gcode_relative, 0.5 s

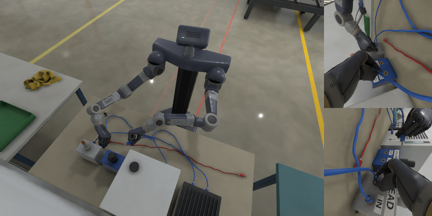R 696 -323 60, 71 -3 -70, 4 100 0, 2, tips 16 36 124, 17 60 125, 7 45 62, -10 43 56, -22 42 51. L 630 -136 108, 74 0 -67, -1 100 0, 0, tips 8 -51 119, 19 -41 121, 7 -45 62, -10 -43 56, -22 -42 50. Base. Camera 945 149 1058, -55 -19 -81, -37 93 4

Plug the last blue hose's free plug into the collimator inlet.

T1 G91 G1 X4.2 Y-0.5 Z-0.1 A0.0 B0.0 C0.0 S0.0
T1 M100 (index) -0.1 -1.0 -0.3
T2 G91 G1 X0.3 Y0.0 Z-0.3
M100 (base) -0.3 0.1 0.0
